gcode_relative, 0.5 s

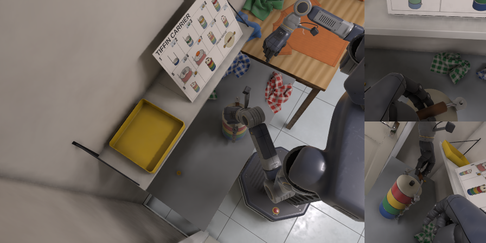R 375 -282 372, 3 13 -99, 25 96 14, 24, tips 15 20 124, 15 74 125, 6 44 74, -10 40 66, -22 39 60. L 390 -2 308, -4 -52 -85, -86 -42 30, 11, tips 16 -33 124, 24 -60 126, 6 -58 125, -10 -42 56, -22 -42 51. Base. Camera 207 446 1484, 29 -21 -93, -82 -55 -13

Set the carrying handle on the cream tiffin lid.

T1 G91 G1 X0.0 Y0.0 Z0.0 A0.0 B0.0 C0.0 S24.7
T2 G91 G1 X-1.6 Y1.5 Z-4.0 A-1.4 B-0.8 C0.1 S0.0
